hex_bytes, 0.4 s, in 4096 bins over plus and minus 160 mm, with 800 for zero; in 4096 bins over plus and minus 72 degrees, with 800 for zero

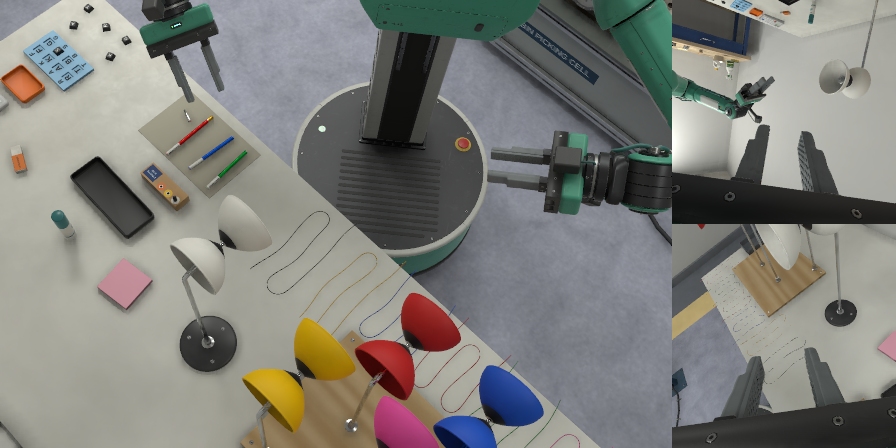R -151 1020 680, 37 66 -66, -93 18 -33, 40. L 293 955 521, -95 23 22, -23 -1 -97, 28. Camera 1437, 5 91 40, 100 -6 0

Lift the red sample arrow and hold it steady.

7C884DB318E99B6990A2E8377EE9647F9829942BDF
